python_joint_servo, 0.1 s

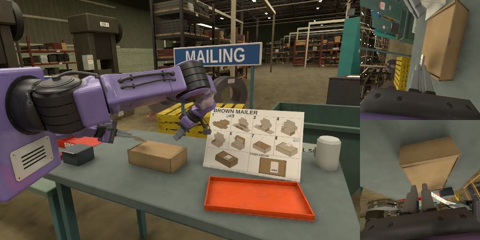R joints 105 60 49 67 -8 -68 -70, 597 -387 135, 24 60 -76, -93 37 0, 13. L joints 50 10 106 93 -7 53 -46, 556 -171 155, 69 -60 -40, -40 15 -90, 0. Torso joints 832. Base. Camera -354 -549 476, 95 15 -27, 14 -99 -4
right.servo_j([1.828, 1.052, 0.856, 1.175, -0.143, -1.195, -1.217])
right.gripper.move(0.013)
left.servo_j([0.876, 0.176, 1.855, 1.618, -0.129, 0.918, -0.808])
left.gripper.move(0.000)
torso.move(0.832)
base.move(0.000, 0.000, 0.000)

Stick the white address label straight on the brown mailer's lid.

right.servo_j([1.827, 1.053, 0.856, 1.175, -0.142, -1.196, -1.218])
left.servo_j([0.906, -0.052, 1.843, 1.366, -0.155, 0.882, -0.791])
